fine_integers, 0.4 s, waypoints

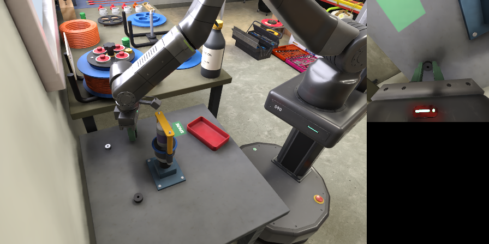R 607 -326 704, 0 0 -100, 63 78 0, 23. Base. Camera 818 179 1265, -47 -55 -69, -78 62 4
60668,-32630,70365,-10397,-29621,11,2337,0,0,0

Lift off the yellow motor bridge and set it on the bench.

60570,-32550,70227,-10413,-29665,-39,3638,-25,2,0
